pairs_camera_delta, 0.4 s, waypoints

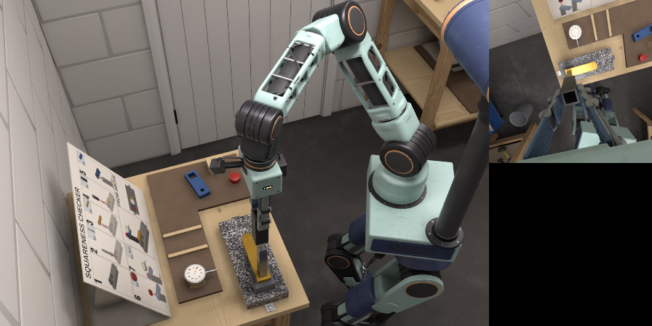R 33 110 1192, 3 65 76, -29 -72 63, 29. Base. Camera 1295, -3 -66 -75

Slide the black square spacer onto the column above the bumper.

position x=+7 y=+60 z=+67 rotation rx=-1.2 ry=-0.6 rz=-0.7 grip=-29
